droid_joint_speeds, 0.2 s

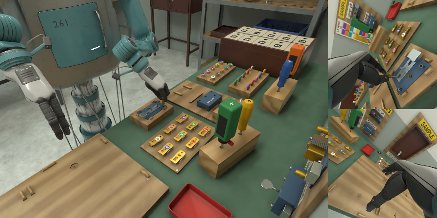R joints 29 36 -27 135 25 -104 44, 424 -209 1005, 0 0 -100, 100 0 0, 96, tips 15 -12 123, 21 106 124, 4 106 125. L joints 16 16 -47 118 -25 -102 40, 395 159 874, 1 36 -93, -99 -10 -5, 0, tips 15 -37 125, 16 -58 126, 6 -44 65. Torso joints 364. Base. Camera 884 -252 1317, -60 51 -61, 67 75 -3

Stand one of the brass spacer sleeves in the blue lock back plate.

[0.00, 0.00, 0.00, 0.00, 0.00, 0.00, 0.00, 0.00, 0.000, 0.000, 0.000, 0.000, 0.000, 0.000, 0.000, 0.000, 0.000, -0.05, 0.02, -0.03, -0.03, -0.07, 0.10, 0.08, 1.00, 0.000, 0.000, 0.000, 0.000, 0.000, 0.000, 0.000, 0.000, 0.000, 0.000, 0.000, 0.000, 0.00]
